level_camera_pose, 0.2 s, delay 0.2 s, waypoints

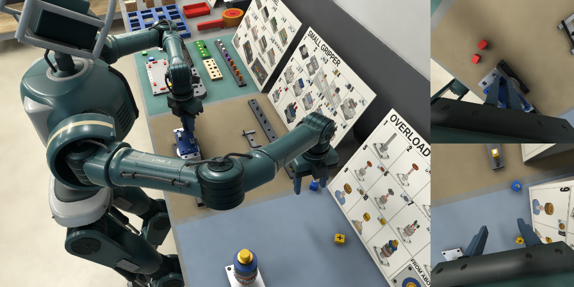R 197 829 682, 0 100 -1, 97 0 26, 63. L -148 847 970, 1 100 0, 78 -1 -63, 14. Base. Camera 938, -5 69 72, 100 7 0
R549707420500600499597500526063 L463712493501600500578499437014 B500500500

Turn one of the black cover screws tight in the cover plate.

R549707420500600500596500526063 L463712492501600499599499487000
